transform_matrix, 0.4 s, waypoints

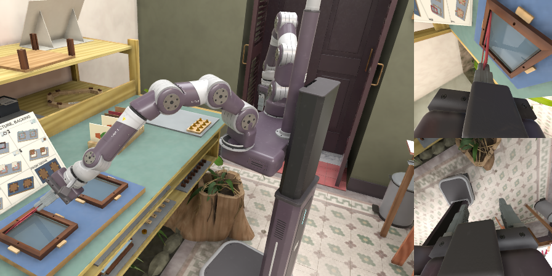R 224 -402 172, 0 -1 -100, -1 -100 1, 71. L 390 768 146, 50 59 -63, -69 -17 -71, 2. Base. Camera -408 1107 786, 49 -74 -46, -82 -57 6
right matrix: 1.000 -0.008 0.005 0.224 -0.008 -1.000 -0.009 -0.402 0.005 0.009 -1.000 0.172; gripper: 0.071
left matrix: 0.528 -0.688 0.499 0.390 -0.786 -0.172 0.594 0.768 -0.323 -0.705 -0.631 0.146; gripper: 0.002
base: 0.000 0.000 0.000

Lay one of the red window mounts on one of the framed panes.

right matrix: 1.000 -0.008 0.005 0.224 -0.008 -1.000 -0.010 -0.401 0.005 0.010 -1.000 0.172
left matrix: 0.526 -0.692 0.495 0.393 -0.775 -0.149 0.614 0.765 -0.351 -0.706 -0.615 0.141; gripper: 0.000
